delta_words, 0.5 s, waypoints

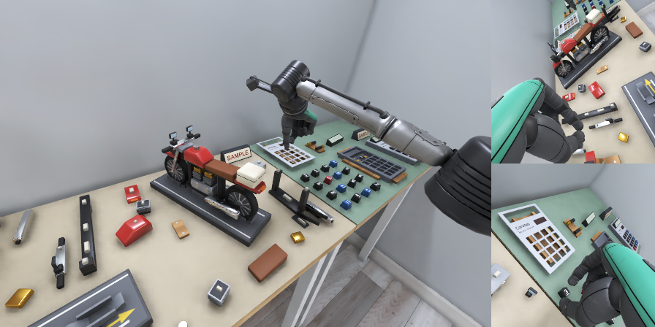R 149 275 558, 3 100 6, 57 -7 82, 10, tips 15 29 124, 15 64 125, 6 44 74, -10 40 67, -21 39 60. L -375 131 165, 0 100 0, -65 0 -76, 0, tips 15 -34 122, 19 -48 124, 6 -44 64, -10 -42 57, -22 -41 52. Base. Camera 425, 4 54 84, 100 -7 0

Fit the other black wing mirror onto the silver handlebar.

R left 7 down 73 away 31 tipaway 1 cw 12 tipright 1 open 1t500500500i499501501m500500500r500500500l500500499 L right 0 tipaway 0t500498500i500503499m500500499r500499499l501500500 B500500500
